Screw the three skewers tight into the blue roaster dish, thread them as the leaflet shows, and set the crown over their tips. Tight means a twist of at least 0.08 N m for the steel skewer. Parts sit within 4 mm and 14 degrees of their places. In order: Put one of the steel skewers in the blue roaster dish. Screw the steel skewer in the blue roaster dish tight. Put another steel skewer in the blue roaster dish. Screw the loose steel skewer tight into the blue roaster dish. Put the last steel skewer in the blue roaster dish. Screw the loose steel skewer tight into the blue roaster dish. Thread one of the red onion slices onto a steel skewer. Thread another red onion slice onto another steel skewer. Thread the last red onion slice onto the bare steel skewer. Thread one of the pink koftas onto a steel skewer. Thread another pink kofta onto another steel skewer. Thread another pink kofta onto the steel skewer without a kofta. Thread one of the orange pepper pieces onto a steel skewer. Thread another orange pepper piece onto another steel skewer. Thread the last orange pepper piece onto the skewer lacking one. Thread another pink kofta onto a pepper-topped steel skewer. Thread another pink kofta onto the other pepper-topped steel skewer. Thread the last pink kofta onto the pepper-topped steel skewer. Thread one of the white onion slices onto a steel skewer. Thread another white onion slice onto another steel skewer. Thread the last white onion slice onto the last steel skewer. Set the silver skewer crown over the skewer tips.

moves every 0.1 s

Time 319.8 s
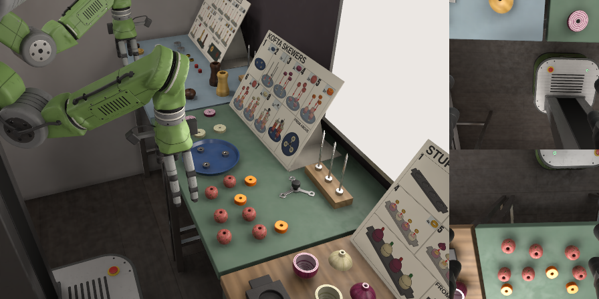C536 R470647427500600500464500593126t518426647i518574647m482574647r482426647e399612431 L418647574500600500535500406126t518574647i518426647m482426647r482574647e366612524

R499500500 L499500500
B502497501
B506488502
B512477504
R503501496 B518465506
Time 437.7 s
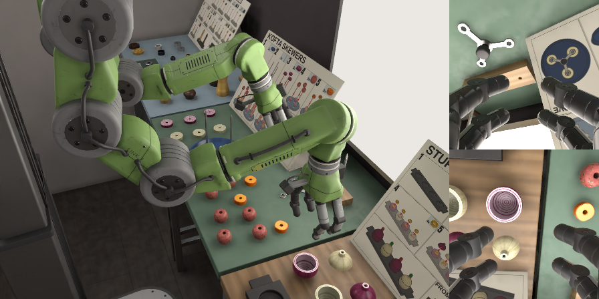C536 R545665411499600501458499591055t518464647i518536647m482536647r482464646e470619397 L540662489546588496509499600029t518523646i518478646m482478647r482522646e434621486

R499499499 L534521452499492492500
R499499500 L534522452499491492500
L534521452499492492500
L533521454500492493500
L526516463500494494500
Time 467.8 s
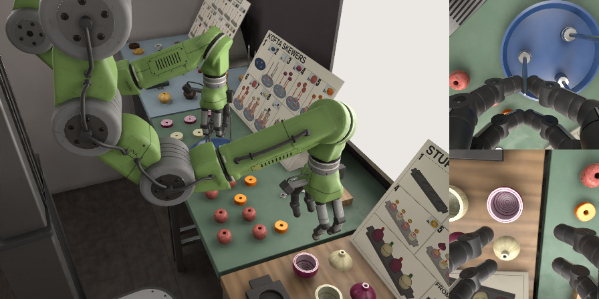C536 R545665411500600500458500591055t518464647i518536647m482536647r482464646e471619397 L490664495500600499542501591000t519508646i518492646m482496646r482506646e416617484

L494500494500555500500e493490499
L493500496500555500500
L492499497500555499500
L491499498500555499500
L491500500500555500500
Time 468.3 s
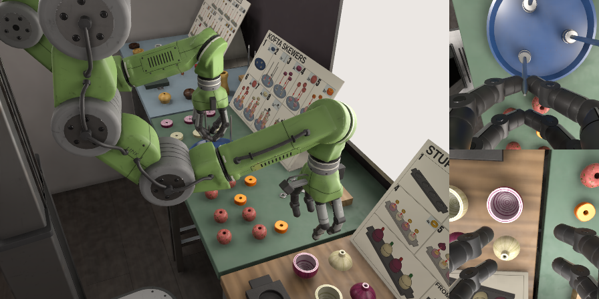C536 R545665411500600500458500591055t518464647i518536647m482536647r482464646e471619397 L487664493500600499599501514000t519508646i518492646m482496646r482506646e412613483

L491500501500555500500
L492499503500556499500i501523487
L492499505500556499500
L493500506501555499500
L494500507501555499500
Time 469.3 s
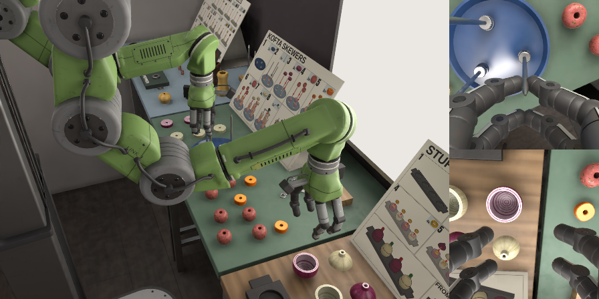C536 R545665412500600500458500591055t518464647i518536647m482536647r482464646e471619397 L482665499499600500485500401000t519508646i518493646m482496646r482506646e407605483

L500499502500520499500i501523487
Li501523487
L500499499500501500500i501523487
Li501523487
Li501523487
Lt499490495i501518491m500516491r500485492
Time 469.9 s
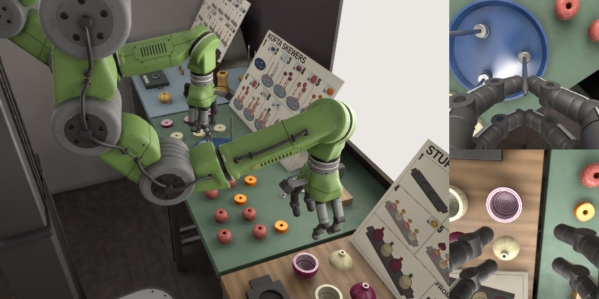C536 R545665412500600500458500591055t518464647i518536647m482536647r482464646e471619397 L482665500499600500467500405000t519508646i518493646m482496646r482506646e407603483

L499500498500498500500t500496499i500506498m500506498r500495498
L499500498500494500500t500501500i500499500m500499500r500501500
L499500496500485500500t500501500i500499500r500501500
L498500495500474500500t500502500i500499500m500498500r500501500
L499500493500461499500t500502500i500499500m500498500r500502500
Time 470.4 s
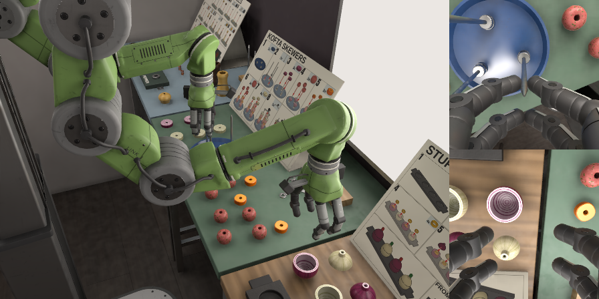C536 R545665411500600500458500591055t518464647i518536647m482536647r482464646e471619397 L482665498500600500495500400005t519511646i518490647m482493646r482508646e407604482

L500500491500450500500t500506500i500495500m500493500r500506500
L501499491500445500500i500493499m500491500r500507500
L503499492500444500500
L505499493500443500500i500497500r500504500
L506500494500443500500
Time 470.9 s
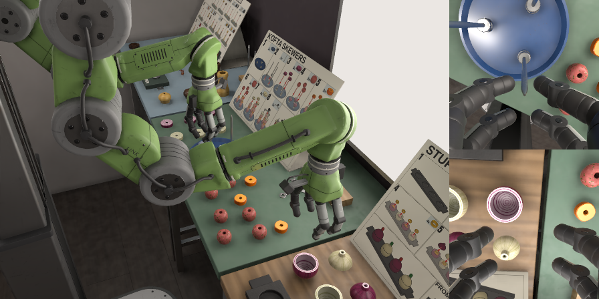C536 R545665411500600500458500591055t518464647i518536647m482536647r482464646e471619397 L484664494500600500582500442017t519516646i518483646m482485646r482515646e407609483

L507500495500443499500m500499500
L508500497500443499500
L508499499500444500500
L508499501499444500500
L507499503499443500500
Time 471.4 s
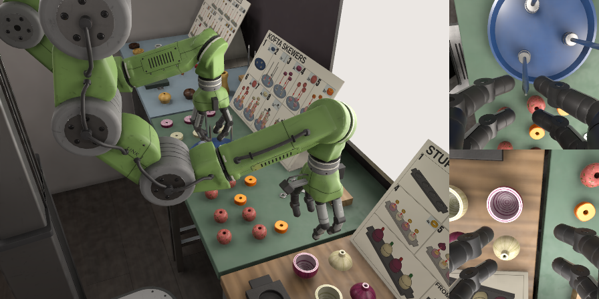C536 R545665411500600500458500591055t518464647i518536647m482536647r482464646e471619397 L488665493501600500592499540017t519516646i518483646m482484646r482516646e412613483

L507500505500443500500
L506499507500444500500
L504500507500444500500
L502499508500443499500
L501499509500443499500
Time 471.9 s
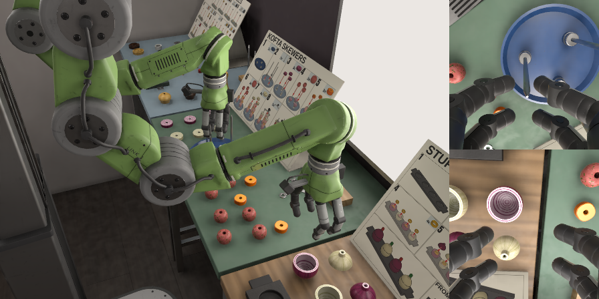C536 R545665411500600500458500591055t518464647i518536647m482536647r482464646e471619397 L491664497501600500512499599017t519516646i518483646m482484646r482516646e416617484

L499499510500443500500
L497500509500444500500
L495500508500444500500
L494500507500443500500
L492500506500443500500
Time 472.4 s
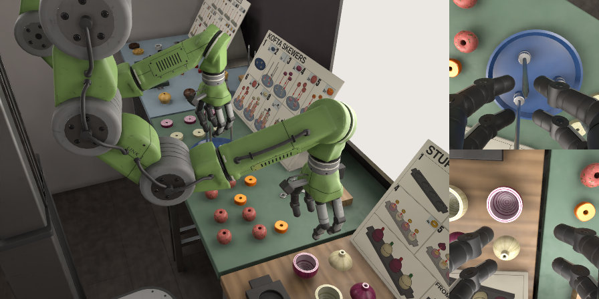C536 R545665411500600500458500591055t518464647i518536647m482536647r482464646e471619397 L490665501500600501421500561017t519516646i518483646m482484646r482516646e416621485

L491499505500444500500
L490499503500444500500
L490499501500445499500
L492500499500453499500
L493500498500463500500
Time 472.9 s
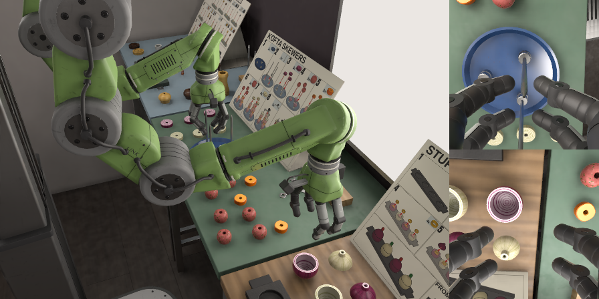C536 R545665411500600500458500591055t518464647i518536647m482536647r482464646e471619397 L485664502500600501404501473017t519516646i518483646m482484646r482516646e413624484

L496500499500479500500
hold
hold
hold
L499499500499500500500t500496500i500505500m500504500r500496500
hold
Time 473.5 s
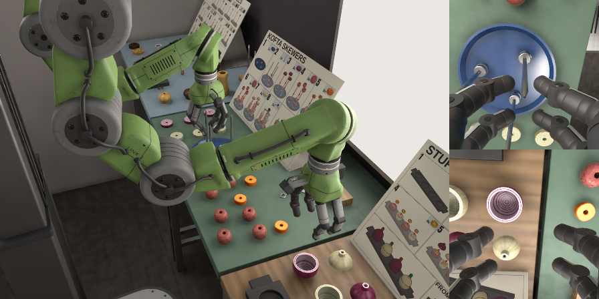C536 R545665411500600500458500591055t518464647i518536647m482536647r482464646e471619397 L485665502500600501408500461017t519516646i518483646m482484646r482516646e413624484

L499499500499500500500t500496500m500504500
Lt500496500i500505500m500505500r500496500
Lt500496500i500505500m500505500r500496500
Lt500496500i500505500r500496500
Lt499500500i500502500m500505500r500496500
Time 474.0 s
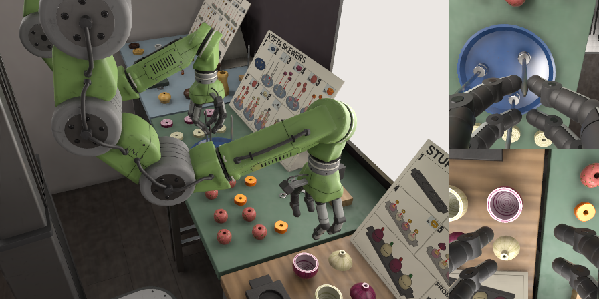C536 R545665411500600500458500591055t518464647i518536647m482536647r482464646e471619397 L485664502500600500408500461004t519510647i518490647m482491646r482510646e413624484

Lt500501500i500500499m500505500r500496500
Li500500499r500496500
Lt500496499i500506498m500503498r500497499
Lt500490496i500515494m500512494r500489494
Lt500485493i500522489m500519489r500481489
Lt500484492i500524488m500521488r500479488
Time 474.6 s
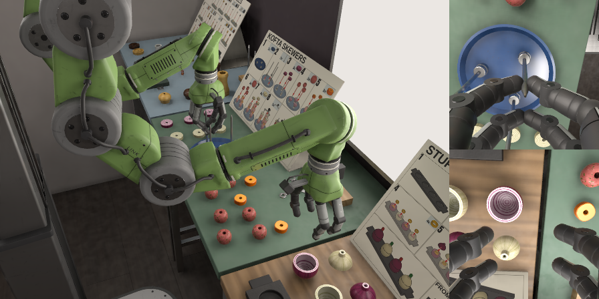C536 R545665411500600500458500591055t518464647i518536647m482536647r482464646e471619397 L485664502500600500408500461000t519509646i518492646m482495646r482506645e413624484

Lm500521488
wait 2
L501499500500514500500
L503499501500529500500
L505500501500543500500
L507500500500552500500
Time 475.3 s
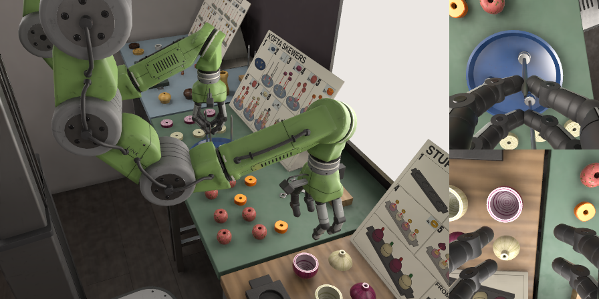C536 R545665411500600500458500591055t518464647i518536647m482536647r482464646e471619397 L487664502500600500400500507000t519508646i518492646m482495646r482506645e415623484

L507499498500556500500e506490501
L507499496500556500500
L506500495500556500500
L505500494499557500500
L503499492499557500500
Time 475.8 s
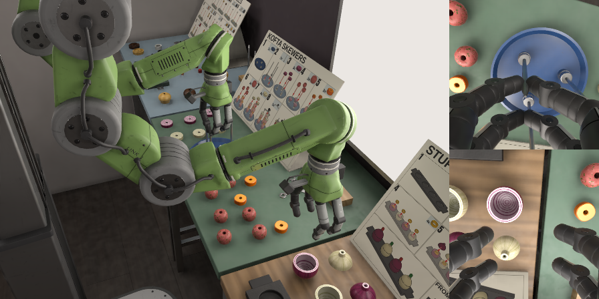C536 R545665411500600500458500591055t518464647i518536647m482536647r482464646e471619397 L491664500499600500454500589000t519508646i518492646m482495646r482506645e417619485

L502499492500557499500
L500499491500557499500
L498500491500556499500
L496500492500556500500
L495499493500556500500
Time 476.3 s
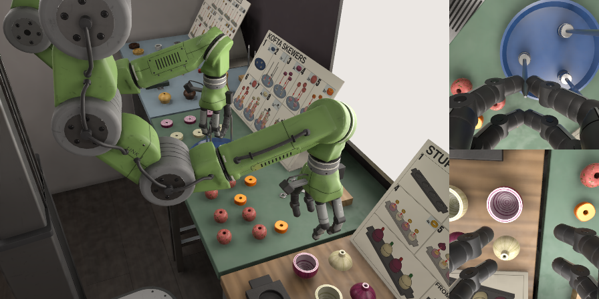C536 R545665411500600500458500591055t518464647i518536647m482536647r482464646e471619397 L490665495499600501552500585000t519508646i518492646m482495646r482506645e416616484

L494500493499557500500
L492500494499557500500
L491499497500557500500
L491500498500557499500e489489499
L491500499500557499500
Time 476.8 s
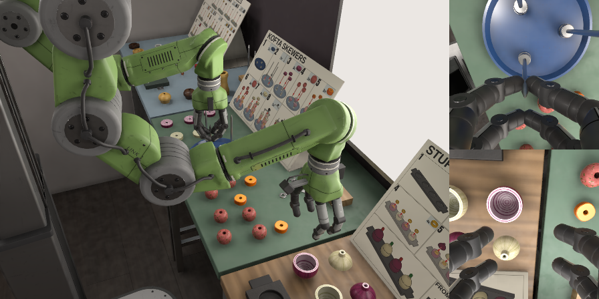C536 R545665411500600500458500591055t518464647i518536647m482536647r482464646e471619397 L486665493500600500600500498000t519508646i518492646m482495646r482506645e411612483

L490500501500557500500
L491500503500557500500
L492500505499556500500
L493500506499556500500
L494500507500557500500
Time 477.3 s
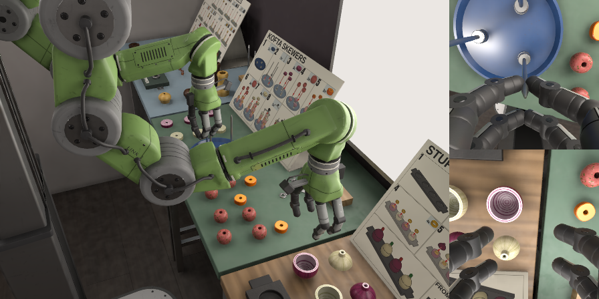C536 R545665411500600500458500591055t518464647i518536647m482536647r482464646e471619397 L483665496500600499550500413000t519508646i518492646m482495646r482506645e407607483

L496500508500557500500
L497500508500555500500
L499500507500547499500
L500500505500537499500
L500500503500521500500
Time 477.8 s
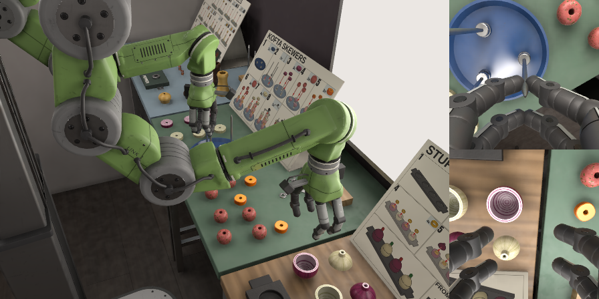C536 R545665412500600500458500591055t518464647i518536647m482536647r482464646e471619397 L482665499500600500470500405000t519508646i518492646m482495646r482506645e407604483

L499500501500508500500i500524487
hold
L499500499
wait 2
Lt500492497i500513494m500511495r500490495
Lt500499500i500501500m500501500r500499500
L499501499500496501500t500501500i500499500m500499500r500501500
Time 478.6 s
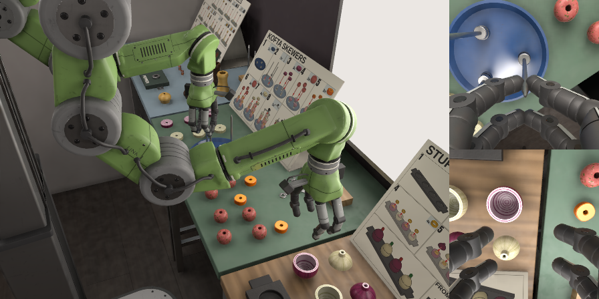C536 R545665412500600500458500591055t518464647i518536647m482536647r482464646e471619397 L482665499500600499467500405001t519509647i518492647m482495646r482507646e407603483

L499501498500492501500t500502500i500499500m500498500r500501500
L499501498500490501500t500502499i500498499m500498499r500502499
L499500498501489501500t500503499i500498499m500498499r500502499
L499500498501489501500t500508500i500491499m500490500r500509500
L499500498500490500500t499513501i500486500m500485501r500514501
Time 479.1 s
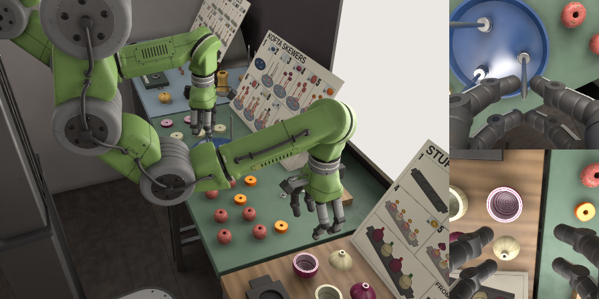C536 R545665411500600500458500591055t518464647i518536647m482536647r482464646e471619397 L482665498498600500484500401010t519513646i518488646m482491645r482510645e408604483

L499500498500490500500t499510500i500489500m500486501
L499500498500487501500t500506500r500509501
L500501497500475502500
L500502495500463503500
L501502494499456503500m500499500
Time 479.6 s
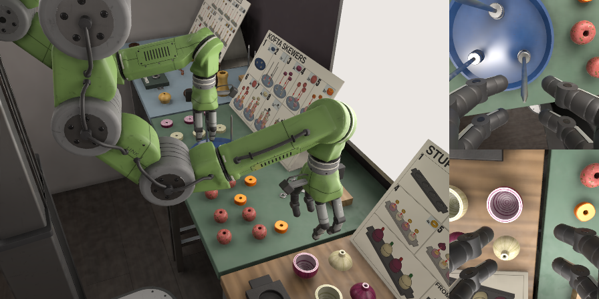C536 R545665411500600500458500591055t518464647i518536647m482536647r482464646e471619397 L482666497496600499515500401031t519523646i518477646m482477646r482523646e409606483

L503501493499453503500
L504501494498452503500
L504502495498453502500
L504502497497453502500
L505501498497453501500
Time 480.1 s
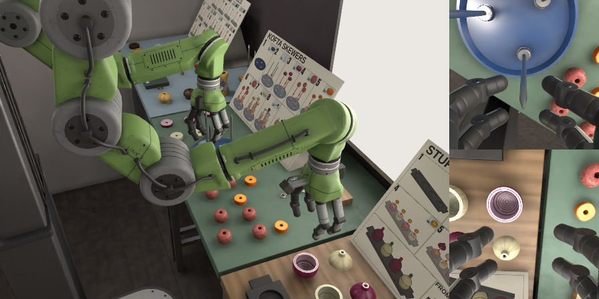C536 R545665411500600500458500591055t518464647i518536647m482536647r482464646e471619397 L485667494495599491589500454031t519524646i518477646m482477646r482523646e412610484

L505501499497453501500
L505502500496453500500
L505503501496453499500
L504504502495453499500
L504504503495453498500
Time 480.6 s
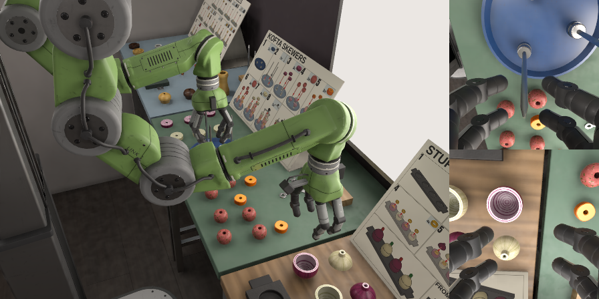C536 R545665411500600500458500591055t518464647i518536647m482536647r482464646e471619397 L488668494506598484593500537031t519524646i518477646m482477646r482523646e410615483

L503505504495453496500e484507495
L502505504495453495500e479505493
L500505505496453494500
L500505505497453493500
L499505504498453493500
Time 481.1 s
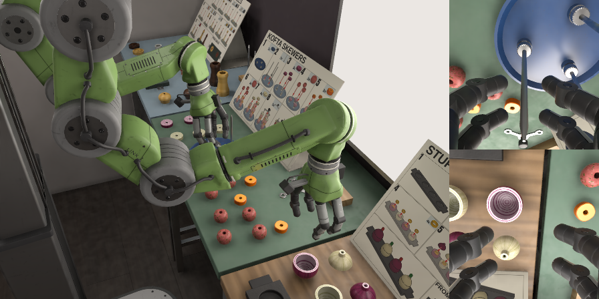C536 R545665411500600500458500591055t518464647i518536647m482536647r482464646e471619397 L490671497528596491533500594031t519524646i518477646m482476646r482523646e400619480

L498506504499452493500
L498505504500452493500
L497505504502453493500
L496506503503453493500
L496506502504453493500
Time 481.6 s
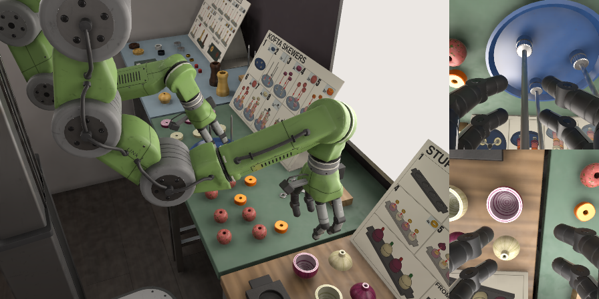C536 R545665411500600500458500591055t518464647i518536647m482536647r482464646e471619397 L490674500535591521450499587031t519524646i518477646m482476646r482523646e391620482

L496505501505453494500
L496505501505453495500
L496506500506452496500
L497506499507452498500
L497505498507453499500
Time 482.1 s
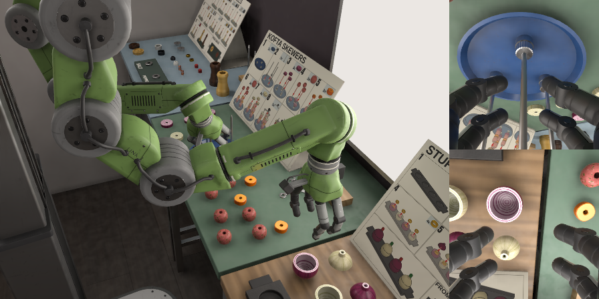C536 R545665412500600500458500591055t518464647i518536647m482536647r482464646e471619397 L487677501514586550404500527031t519524646i518477646m482476646r482523646e406623484

L497504498506457500500
L498505498505462501500
L498512499503476501500
L498519500501489501500
L498522500
